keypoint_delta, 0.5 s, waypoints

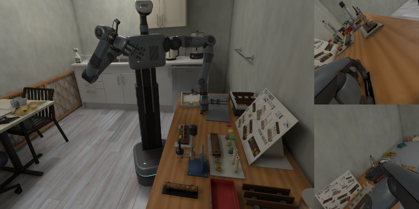R -99 114 976, 80 55 24, 27 2 -96, 96, tips 17 -13 122, 29 106 123, 6 107 125, -18 107 121. L 325 660 1280, 3 100 -5, 11 4 99, 25, tips 17 -18 108, 27 -75 109, 6 -44 75, -13 -41 66. Base. Camera 662, -3 41 91, 100 6 0

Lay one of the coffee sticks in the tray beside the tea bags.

R500500500t500500500 L497499499498500496499500505t499500500i500500500m500500500r500500500 B500500500
